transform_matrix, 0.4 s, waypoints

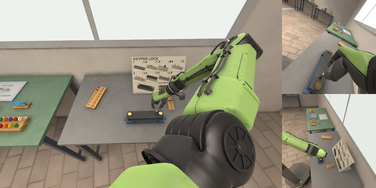R 311 -418 152, -7 12 -99, 73 68 3, 11, tips 15 29 124, 15 66 126, 7 44 74, -10 40 66. Base. Head -46 52. Camera 103 -55 799, 43 -45 -78, -72 -70 0
matrix: -0.677 0.732 -0.075 0.311 0.723 0.681 0.119 -0.418 0.138 0.026 -0.990 0.152; gripper: 0.011; thumb: 0.015 0.029 0.124; index: 0.015 0.066 0.126; middle: 0.007 0.044 0.074; ring: -0.010 0.040 0.066
base: 0.000 0.000 0.000
head: -0.799 0.900

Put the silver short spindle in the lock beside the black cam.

matrix: -0.698 0.709 -0.104 0.304 0.688 0.704 0.177 -0.406 0.199 0.052 -0.979 0.157; gripper: 0.022; thumb: 0.015 0.019 0.124; index: 0.014 0.075 0.126
